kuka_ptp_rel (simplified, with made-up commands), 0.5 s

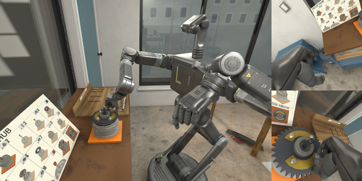R joints 104 10 -111 85 77 -98 133, 516 -74 120, 0 0 -100, 50 -87 0, 4, tips 18 33 106, 18 61 108, 6 43 73, -10 40 65, -22 39 59. L joints 77 85 -40 126 87 -91 39, 360 360 301, 0 -1 -100, -100 1 0, 33, tips 15 -14 124, 15 -80 125, 6 -43 74, -10 -40 66, -21 -39 60. Torso joints 315. Base. Camera 672 671 617, -35 -83 -43, -92 39 0

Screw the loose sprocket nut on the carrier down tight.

R: PTP_REL {A1 -1.55, A2 -3.52, A3 0.80, A4 -7.99, A5 5.60, A6 -5.88, A7 9.02}
R: GRIP(0.0)
R: SET_thumb({thumb_x 2.4, thumb_y 14.0, thumb_z -11.0})
R: SET_index({index_x 3.6, index_y -11.7, index_z -10.8})
R: SET_middle({middle_x 0.1, middle_y 0.1, middle_z -4.7})
R: SET_ring({ring_x 0.1, ring_y -0.1, ring_z -3.8})
R: SET_little({little_x 0.1, little_y 0.6, little_z -3.5})
L: PTP_REL {A1 0.08, A2 -0.09, A3 0.04, A4 0.02, A5 0.00, A6 -0.13, A7 0.06}
L: GRIP(32.7)
